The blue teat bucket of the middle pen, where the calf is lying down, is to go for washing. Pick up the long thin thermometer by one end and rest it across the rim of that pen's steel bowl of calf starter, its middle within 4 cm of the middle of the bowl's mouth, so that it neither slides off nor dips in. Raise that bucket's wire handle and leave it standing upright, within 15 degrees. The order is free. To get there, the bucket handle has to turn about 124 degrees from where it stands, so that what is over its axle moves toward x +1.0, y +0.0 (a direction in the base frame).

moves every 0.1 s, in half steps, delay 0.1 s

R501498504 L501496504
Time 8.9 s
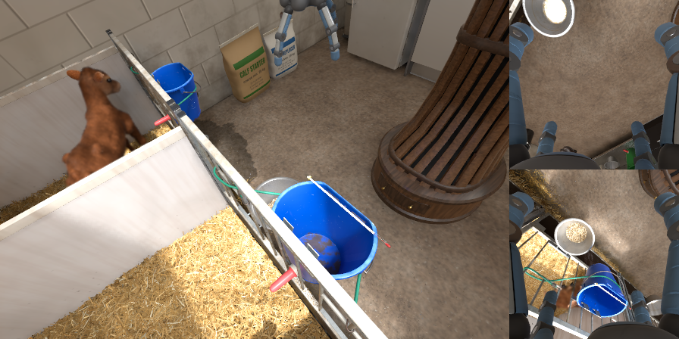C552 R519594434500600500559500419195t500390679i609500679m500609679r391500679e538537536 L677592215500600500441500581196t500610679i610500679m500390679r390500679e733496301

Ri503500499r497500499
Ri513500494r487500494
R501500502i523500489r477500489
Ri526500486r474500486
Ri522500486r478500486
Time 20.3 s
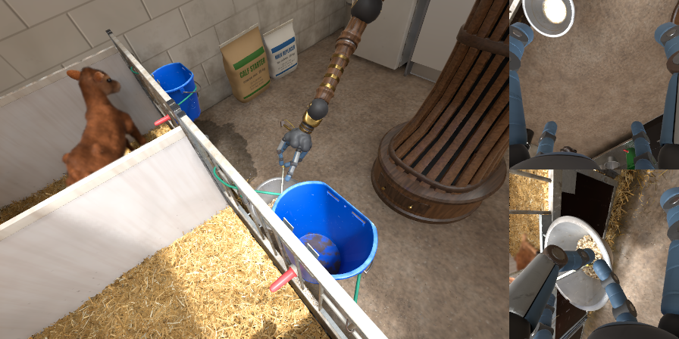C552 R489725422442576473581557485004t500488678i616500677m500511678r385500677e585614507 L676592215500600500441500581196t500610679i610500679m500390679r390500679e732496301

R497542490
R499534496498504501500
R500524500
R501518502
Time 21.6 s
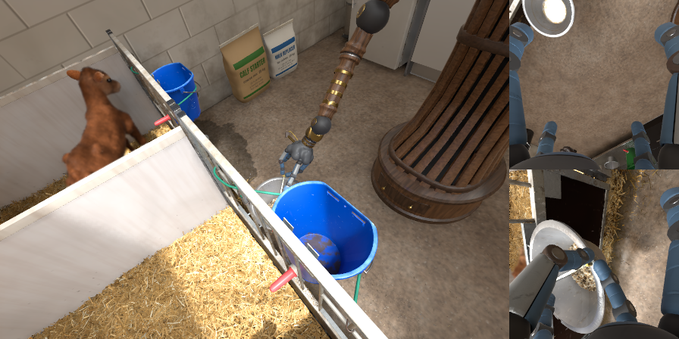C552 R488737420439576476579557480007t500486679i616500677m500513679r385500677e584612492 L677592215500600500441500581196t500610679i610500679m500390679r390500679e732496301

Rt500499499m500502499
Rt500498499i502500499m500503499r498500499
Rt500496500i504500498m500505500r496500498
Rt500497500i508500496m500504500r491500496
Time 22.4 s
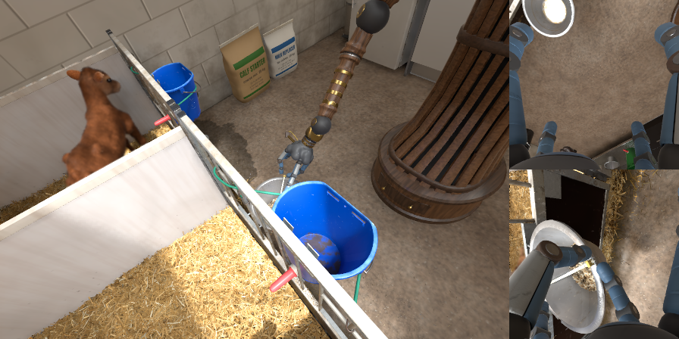C552 R488737420439576476579557480018t500481679i636500666m500519678r365500666e584612492 L677592215500600500441500581196t500610679i610500679m500390679r390500679e732496301

Ri510500492r492500494
Rr494500495
Rr497500497
Ri501500499
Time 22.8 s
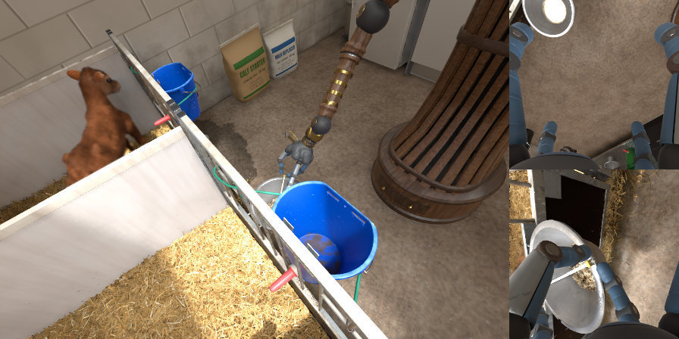C552 R488737420439576476579557480018t500481679i646500658m500519678r359500662e584612492 L677592215500600500441500581196t500610679i610500679m500390679r390500679e732496301

hold
R504496512t500496500m500504500
R511494524r495500496
R521488535
R529482536498498497500e534526567
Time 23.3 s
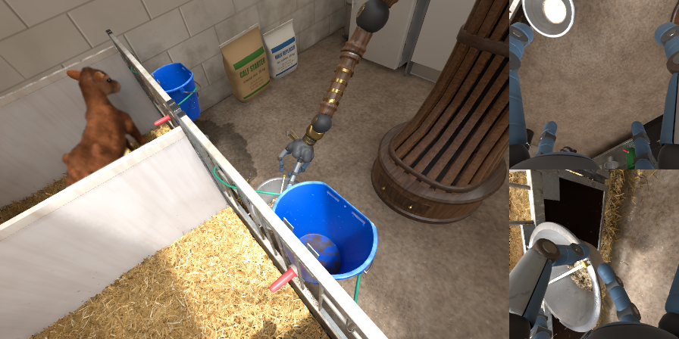C552 R490736424439576477579557480025t500477679i646500658m500522678r355500659e587615501 L676592215500600500441500581196t500610679i610500679m500390679r390500679e732496301

R534480532496498495500r499500499e548528561
R538476524494498492500e554528552
R552468506492496486500e562528544
R560460490490494483500e568528532
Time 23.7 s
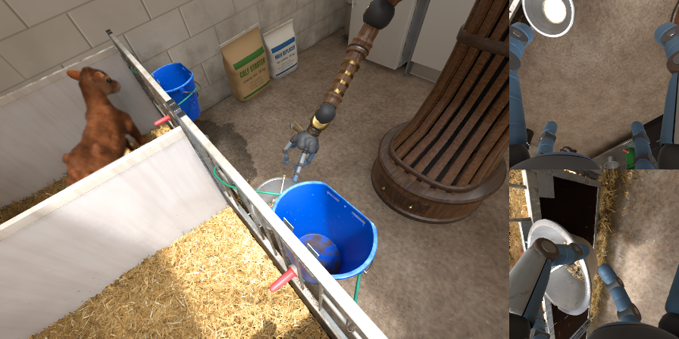C552 R500731428445579472584551479026t500477679i646500657m500523678r354500658e600622514 L677592215500600500441500581196t500610679i610500679m500390679r390500679e732496301

R567462470487492482500e561522512
R573468451486492481500e538512501
R572478436486492478500e511504494
R569486429487492480500
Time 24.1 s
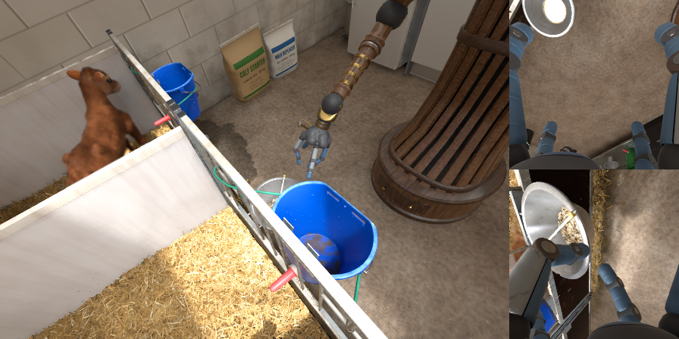C552 R515724418459583461591536480026t500477679i646500657m500523678r354500658e610625515 L677592215500600500441500581196t500610679i610500679m500390679r390500679e732496301

R567488423487492480500
R566490424487492480500
R564490422488492481500
R564490422488492481500
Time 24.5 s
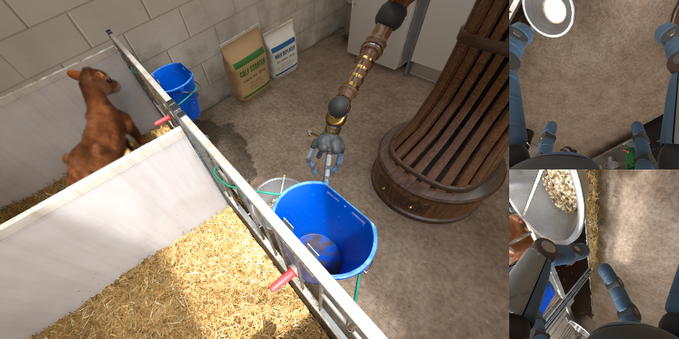C552 R530722400473584452596521482026t500477679i646500657m500523678r354500658e607625512 L676592215500600500441500581196t500610679i610500679m500390679r390500679e732496301

R566490424487492480500
R564490425487492480500
R562488422487494482500
R559490421487494482500
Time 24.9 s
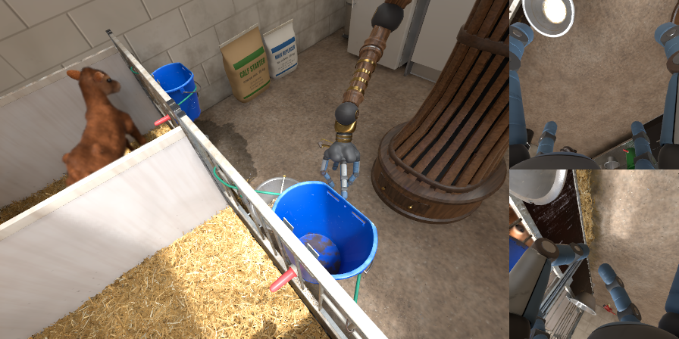C552 R544720382488582444599505486026t500477679i646500657m500523679r354500658e602623505 L677592215500600500441500581196t500610679i610500679m500390679r390500679e732496301

R538494424488494484500
R508500430490494487500
R483500440494496492500
R472500459
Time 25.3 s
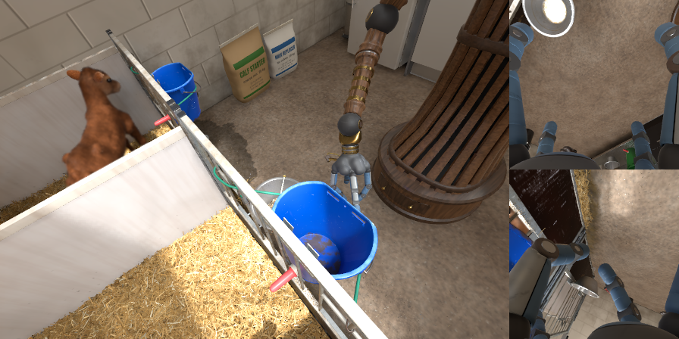C552 R548720366498579439599495490026t500477679i646500657m500523679r354500658e591617493 L676592215500600500441500581196t500610679i610500679m500390679r390500679e732496301

R471502474
R475502483
R483498490
hold
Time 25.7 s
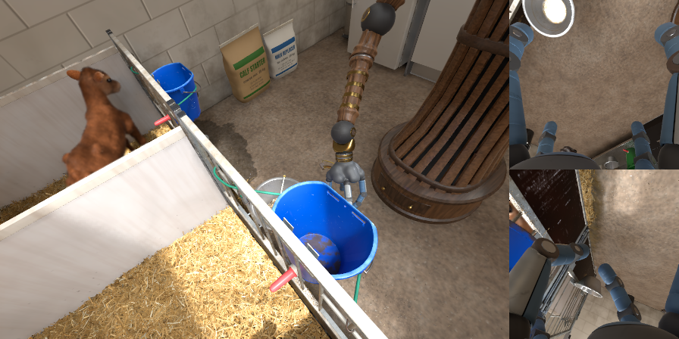C552 R543721361498579438599494490026t500477679i646500657m500523679r354500658e586612485 L677592215500600500441500581196t500610679i610500679m500390679r390500679e733495301

hold
hold
R500484503502500499500
R504468505502500496500
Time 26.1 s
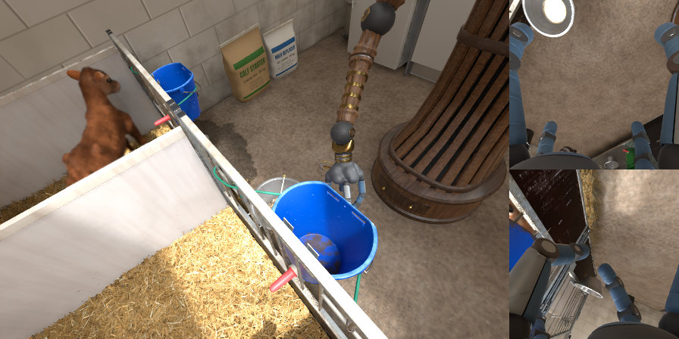C552 R543719361498579439599494490026t500477679i646500657m500523679r354500658e586612485 L677592215500600500441500581196t500610679i610500679m500390679r390500679e733495301

R515452514502500493500
R529438523506500491500
R533418528509500488500
R532406526509500486500r498500498e489498538
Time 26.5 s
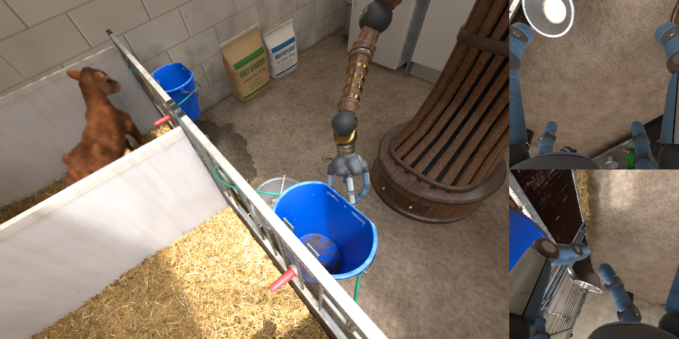C552 R547709364502581441599490489026t500477679i646500657m500523679r355500659e587614493 L676592215500600500441500581196t500610679i610500679m500390679r390500679e732495301

R523400518511498484500
R512396509511498482500
R500394500513498480500
R491394494513498480500
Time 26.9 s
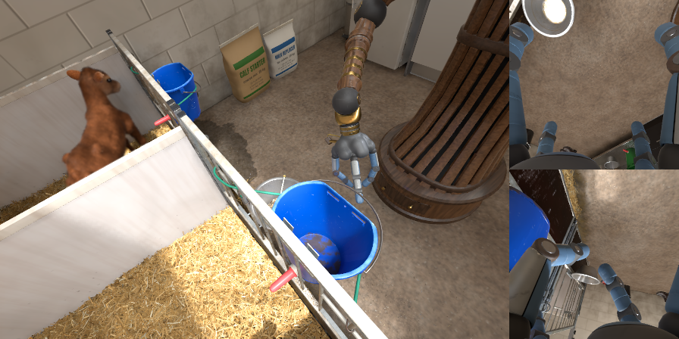C552 R551684367513585449597478487026t500477679i646500657m500523679r354500657e581611499 L676592215500600500441500581196t500610679i610500679m500390679r390500679e732496301

R480394487511498482500r499499499
R471398481511498482500
R461404471513498480500
R454410465513500480500
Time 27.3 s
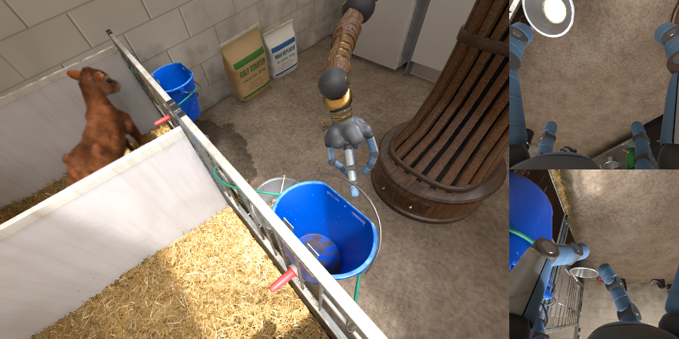C552 R545663363525587458593467485026t500477679i646500657m500523679r354500657e567599490 L676592215500600500441500581196t500610679i610500679m500390679r390500679e732495301

R447422462512500483500e443410413
R446436461511498484500e455408409
R452452466508500487500
R464468475506500491500
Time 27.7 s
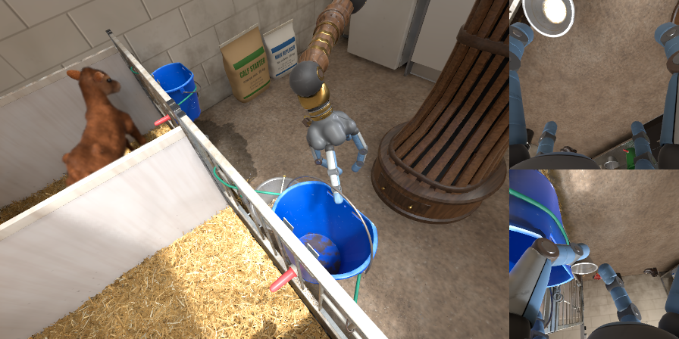C552 R534649355536587465588457482026t500477679i646500657m500523679r353500657e557581472 L676592215500600500441500581196t500610679i610500679m500390679r390500679e733495301

R474480485504500495500r500500501
R484488492502500496500
R489492496
R493494498502500499500
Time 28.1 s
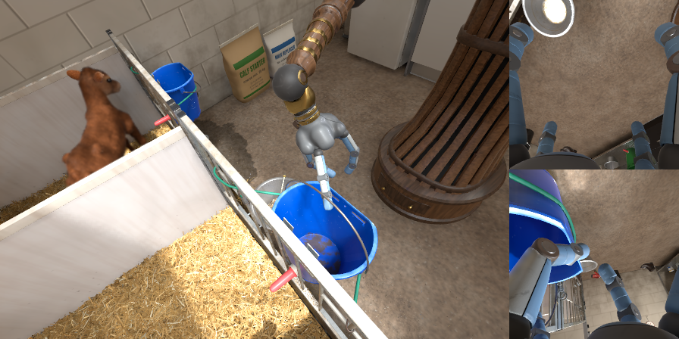C552 R530646352539586467587454481026t500477679i646500657m500523679r353500657e557575465 L677592215500600500441500581196t500610679i610500679m500390679r390500679e733495301

R496496501
hold
hold
hold
hold
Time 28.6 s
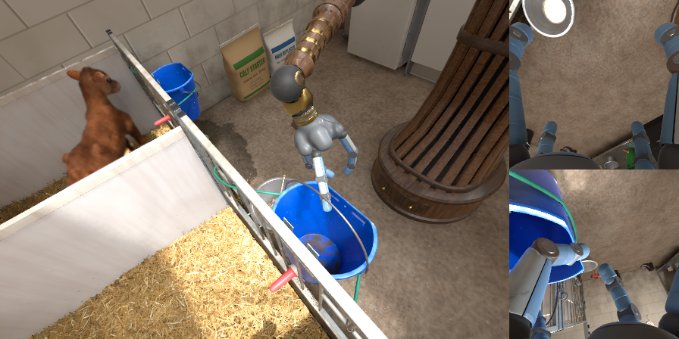C552 R529646351539586468586453481026t500477679i646500657m500523679r355499658e557573462 L676592215500600500441500581196t500610679i610500679m500390679r390500679e733495301

R498498501
R494498499
R493498498
R493498498
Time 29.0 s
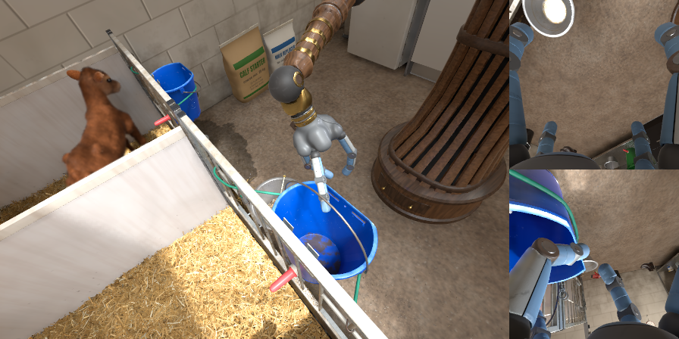C552 R528646350539586468586453481026t500477679i646500657m500523679r355499658e557572461 L676592215500600500441500581196t500610679i610500679m500390679r390500679e733495301

R497498500
R498498501
hold
hold
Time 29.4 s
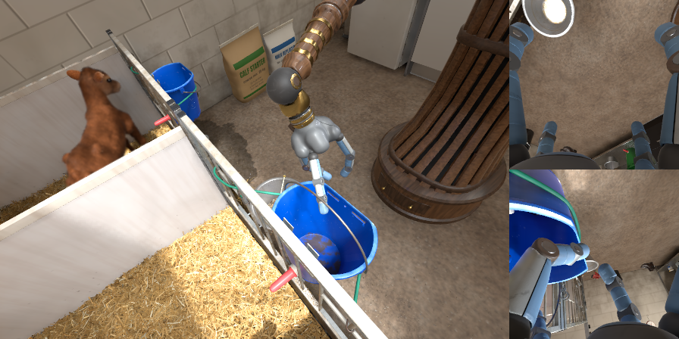C552 R527646350539586468586453481026t500477679i646500657m500523679r355499658e557570459 L676592215500600500441500581196t500610679i610500679m500390679r390500679e733495301

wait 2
R509496516
R517492532
R518482554
R517470570t500497500m500503500
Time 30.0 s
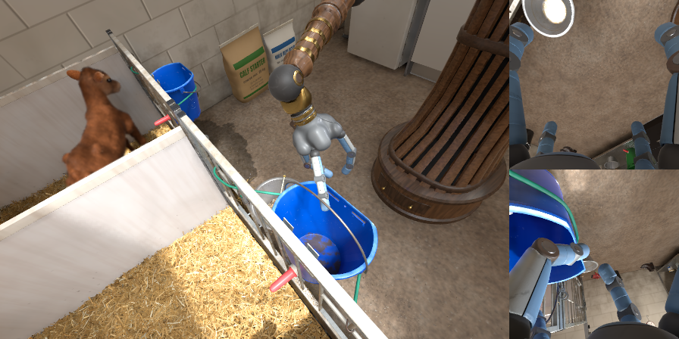C552 R529645354539586468587454481026t500477679i646500657m500523679r355499658e556576469 L676592215500600500441500581196t500610679i610500679m500390679r390500679e733495301

R526464575t500491500m500509500e491532582
R538464574t500489500m500512500e496530578
R543466568e503528568
R544472559e508526554
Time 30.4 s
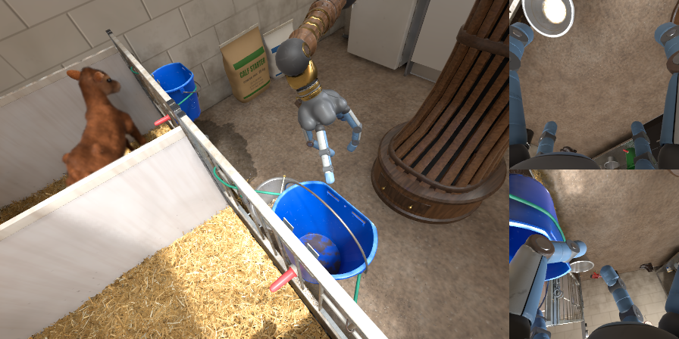C552 R535638369538586467587454481044t500468679i646500657m500531678r355499658e555584488 L677592215500600500441500581196t500610679i610500679m500390679r390500679e733495301

R536480545
R523486531
R512492516
hold
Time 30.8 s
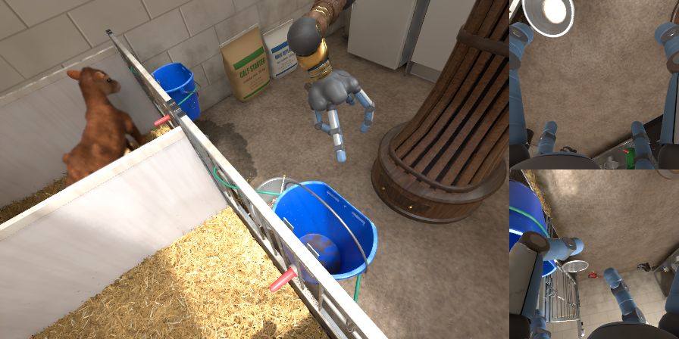C552 R542634377538586467587454481050t500466679i646500657m500535678r355499658e557588496 L677592215500600500441500581196t500610679i610500679m500390679r390500679e733496301

hold
R500498503500500500500
R501498504
hold
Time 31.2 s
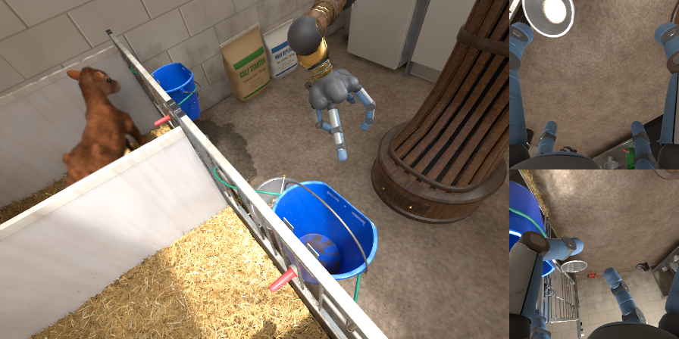C552 R542634378539586468587454481050t500466679i646500657m500535678r355499658e557588495 L676592215500600500441500581196t500610679i610500679m500390679r390500679e733496301

hold
hold
hold
hold
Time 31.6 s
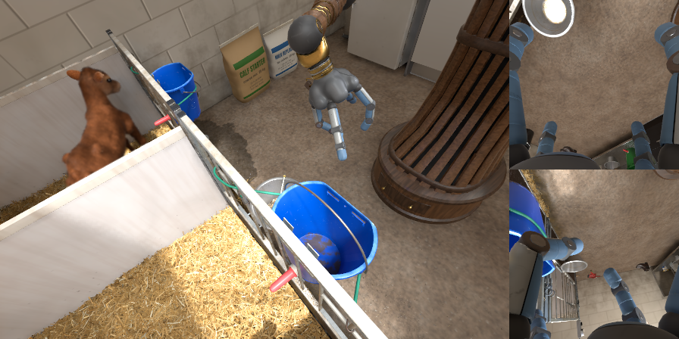C552 R542634378539586468587454481050t500466679i646500657m500535678r355499658e557588495 L676592215500600500441500581196t500610679i610500679m500390679r390500679e733496301

hold
hold
hold
hold
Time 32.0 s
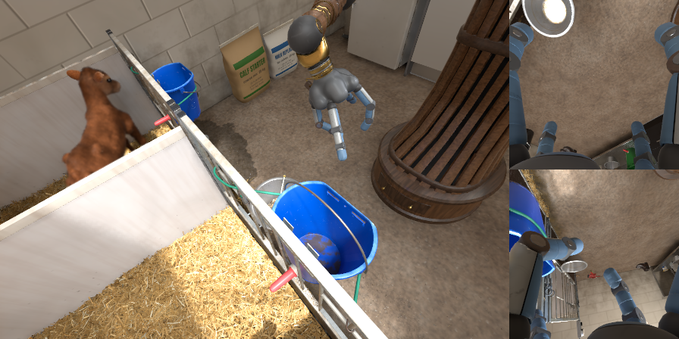C552 R542634378539586468587454481050t500466679i646500657m500535678r355499658e557588495 L676592215500600500441500581196t500610679i610500679m500390679r390500679e733496301

done
